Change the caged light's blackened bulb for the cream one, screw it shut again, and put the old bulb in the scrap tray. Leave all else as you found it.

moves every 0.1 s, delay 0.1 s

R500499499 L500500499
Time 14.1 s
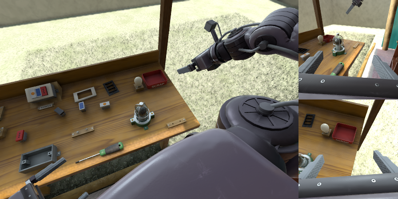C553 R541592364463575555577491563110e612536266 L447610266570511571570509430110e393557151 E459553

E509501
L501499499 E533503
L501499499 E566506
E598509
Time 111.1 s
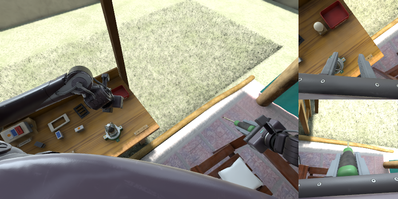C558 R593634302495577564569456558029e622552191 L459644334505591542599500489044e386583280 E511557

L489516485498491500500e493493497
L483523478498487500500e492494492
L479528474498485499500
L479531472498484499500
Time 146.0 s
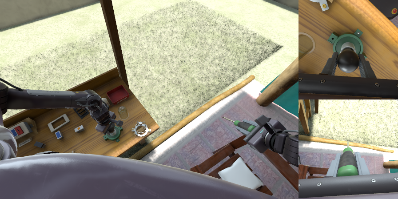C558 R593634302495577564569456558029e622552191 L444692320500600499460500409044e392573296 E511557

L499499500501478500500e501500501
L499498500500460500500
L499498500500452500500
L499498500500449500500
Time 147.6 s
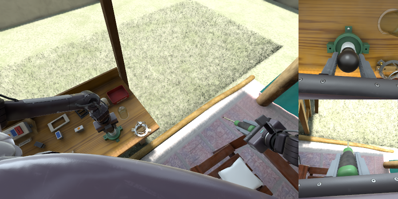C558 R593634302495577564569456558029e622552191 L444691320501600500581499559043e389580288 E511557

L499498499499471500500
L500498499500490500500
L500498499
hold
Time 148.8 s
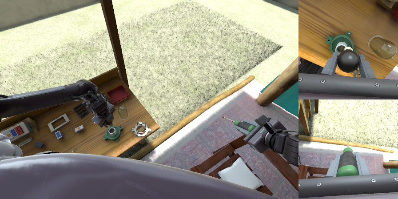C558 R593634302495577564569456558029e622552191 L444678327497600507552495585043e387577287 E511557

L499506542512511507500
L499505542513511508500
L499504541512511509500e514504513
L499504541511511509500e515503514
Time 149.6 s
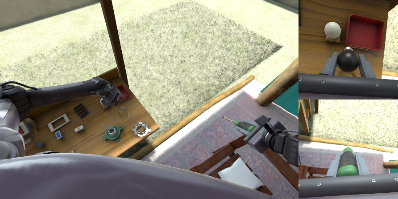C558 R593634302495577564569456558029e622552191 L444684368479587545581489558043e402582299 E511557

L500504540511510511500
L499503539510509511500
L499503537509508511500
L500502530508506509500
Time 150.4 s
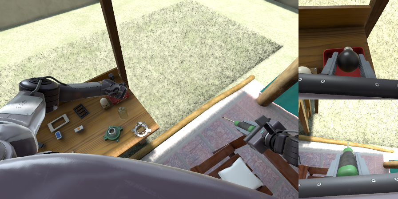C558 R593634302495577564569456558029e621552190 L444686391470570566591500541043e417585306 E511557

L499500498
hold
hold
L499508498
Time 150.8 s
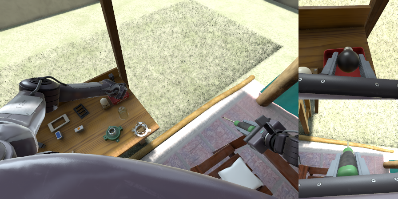C558 R593634302495577564569456558029e622552191 L444686391471570566591500541043e417585306 E511557

L498518497
L498524497
L498524498
L500522497
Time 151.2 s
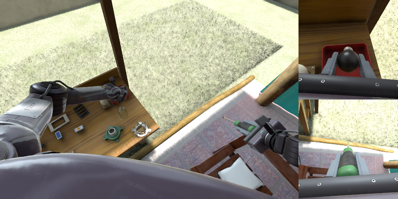C558 R593634302495577564569456558029e622552191 L443696391471570565591500541043e424591305 E511557

L501517497
L501512495
L501510493
L502510492
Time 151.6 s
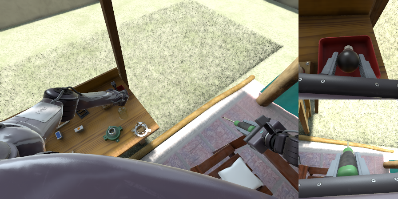C558 R593634302495577564569456558029e621552191 L444702389471569566591500541044e428595304 E511557

L501509493
L501505496
hold
hold
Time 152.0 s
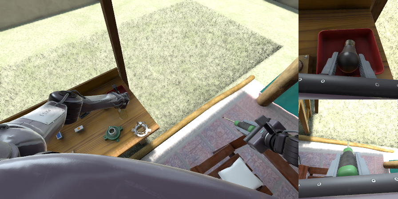C558 R593634302495577564569456558029e622552191 L445705388470570566591500541043e430597303 E511557

hold
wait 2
L498499499
hold
hold
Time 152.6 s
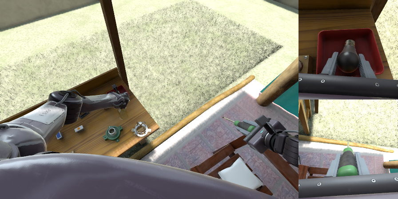C558 R593634302495577564569456558029e622552191 L445705388471570565591500541043e430597303 E511557

hold
L499499499500500500512
hold
hold
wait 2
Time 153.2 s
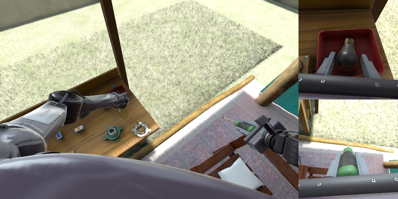C558 R593634302495577564569456558029e622552191 L445705388470570565591500541055e430597303 E511557

hold
hold
hold
hold
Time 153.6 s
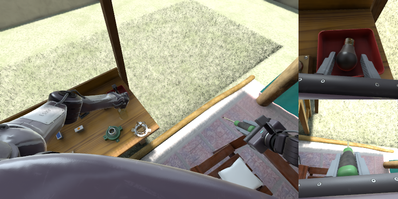C558 R593634302495577564569456558029e622552191 L445705388470570565591500541055e430597303 E511557

L501488496
L502475493
L502465491
L503461489500499500509
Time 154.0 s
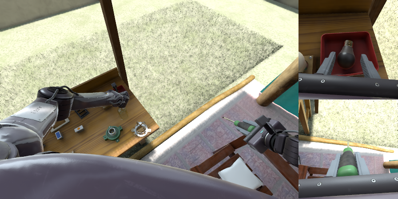C558 R593634302495577564569456558029e621552191 L446696385471570565591500541055e420591304 E511557

L500466489500497498500e477482502
L497476491501495495500
L497486495501492492500
L497495497501489489500
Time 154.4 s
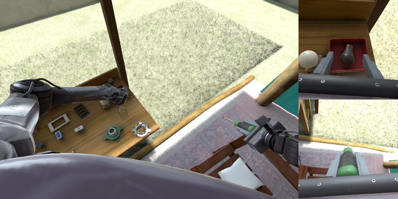C558 R593634302495577564569456558029e622552191 L446685382471571564588495546064e412585304 E511557

L497499497502487488500
L497499497502487487500
L496498497502487487500
L496498498502486488500
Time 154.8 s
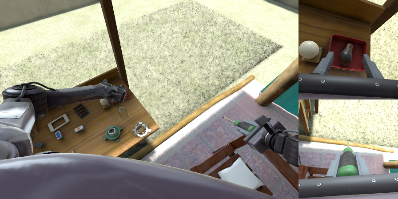C558 R593634302495577564569456558029e622552191 L445684381472575560575478562064e409586301 E511557

L497499497501486488500
L496499497501487488500
L496500497501487489500
L496500497501486489500
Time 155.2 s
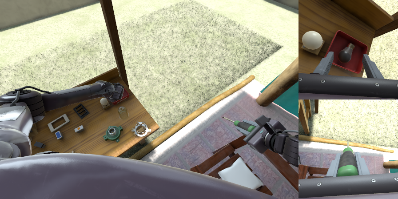C558 R593634302495577564569456558029e622552191 L443684380474579556553463577064e406589297 E511557

L496499497501486489500
L496499498501486489500
L496500497501485489500
L496500497501485489500
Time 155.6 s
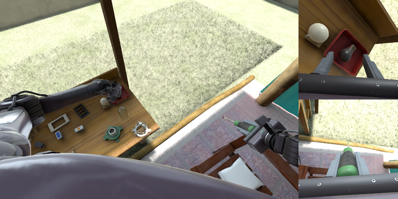C558 R593634302495577564569456558029e622552191 L442684379476582552531456584064e405591295 E511557

L496499497501486490500
L495499497501485490500
L495499497501485490500
L496500497500485490500
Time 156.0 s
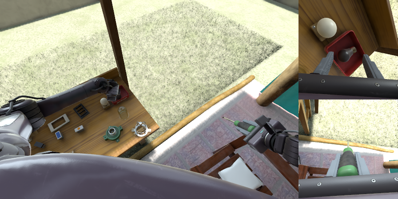C558 R593634302495577564569456558029e622552191 L440684378478585547503452588064e404593292 E511557

L496500497500485490500
L496499497500485491500
L495499497500484491500
L495499498500484491500
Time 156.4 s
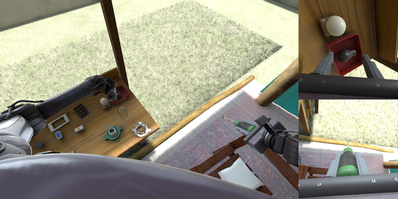C558 R593634302495577564569456558029e622552191 L439684378480588542476454585064e404596290 E511557

L495500497500485492500
L496499497500484492500
L496500497500484492500
L496500497500484492500e503503500
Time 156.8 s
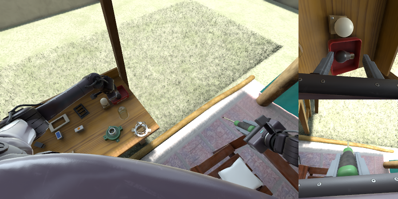C558 R593634302495577564569456558029e622552191 L437684377482591537447460574064e406599288 E511557

L496499497500484492500
L496498497499484492500
L496499496499484492500
L496499497499484493500
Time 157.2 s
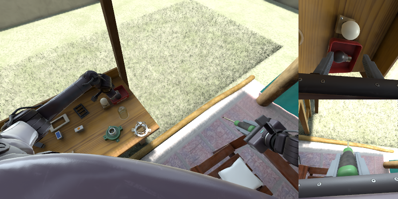C558 R593634302495577564569456558029e622552191 L435684376485593532428467561064e406600287 E511557

L495500497499483493500
L496500497499483493500
L496499497499483494500
L496498498499484494500
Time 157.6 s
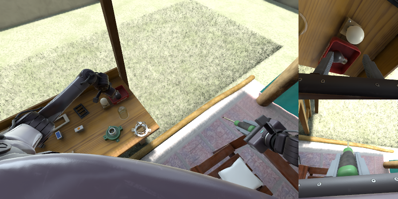C558 R593634302495577564569456558029e622552191 L433684375487595527411477540064e409602286 E511557

L496499497499483494500
L495500496498483494500
L496499497498483494500
L496499497499483495500
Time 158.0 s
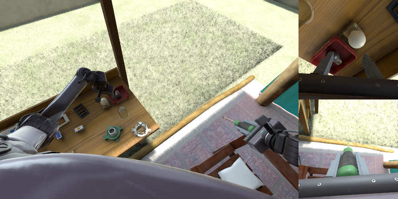C558 R593634302495577564569456558029e622552191 L432684374490597522402486516064e411604285 E511557

L496499497499483495500
L496499497498483495500
L496499497498483496500
L496499497498483496500
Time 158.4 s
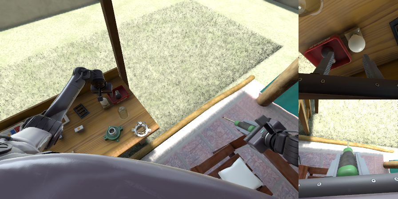C558 R593634302495577564569456558029e622552191 L430684373492598517401494490064e414606285 E511557

L495499497498483496500
L496498497498483496500
L496499497497482496500
L496499497497482496500
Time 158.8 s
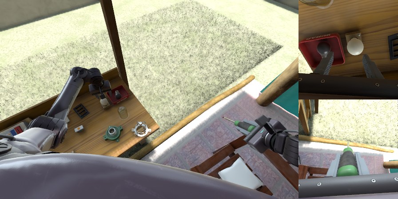C558 R593634302495577564569456558029e622552191 L428683372495599511408499460064e419607286 E511557

L496499497498483497500
L496499497498483497500
L496499496497483497500
L496498497497483498500
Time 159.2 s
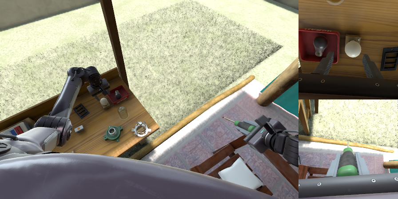C558 R593634302495577564569456558029e622552191 L426683371498600505422501438064e422608287 E511557

L497499497497483498500
L497499497497485498500
L497499498498488499500
L497499498498490499500
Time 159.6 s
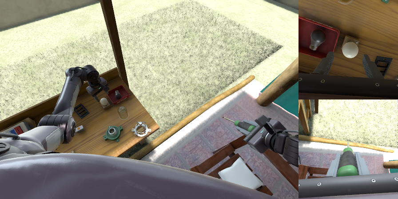C558 R593634302495577564569456558029e622552191 L425683371499600501437500423064e424608288 E511557

hold
L499499499500499500500
hold
hold
L498510498501500500496
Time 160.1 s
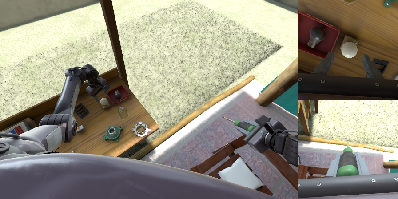C558 R593634302495577564569456558029e622552191 L425683370500600500442500418064e425608289 E511557

L497521497
L497526497
L498526499
L499522499500501500496
